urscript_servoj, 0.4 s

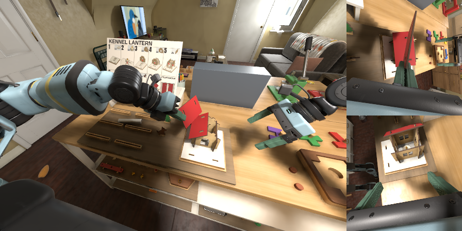R joints 127 53 -92 97 120 -69 -50, 537 -188 956, 0 57 -82, 100 -1 -1, 110. L joints 122 49 -84 121 82 -52 66, 509 71 987, 37 -61 -70, -30 -79 54, 3. Torso joints 359. Base. Head 15 42. Camera 211 22 1267, 72 19 -67, 26 -97 0
servoj([2.2115, 0.9213, -1.6109, 1.6910, 2.1004, -1.1964, -0.8737]) # right
rq_move(0) # right
servoj([2.1271, 0.8482, -1.4584, 2.1159, 1.4344, -0.9061, 1.1563]) # left
rq_move(248) # left
set_torso([0.359])
set_base([0.000, 0.000, 0.0000])
set_head([0.2618, 0.7332])

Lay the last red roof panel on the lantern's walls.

servoj([2.2119, 0.9210, -1.6203, 1.6902, 2.1032, -1.1894, -0.8786]) # right
servoj([2.0352, 0.6512, -1.4113, 2.1654, 0.9879, -0.9111, 1.7845]) # left
rq_move(254) # left
set_torso([0.361])
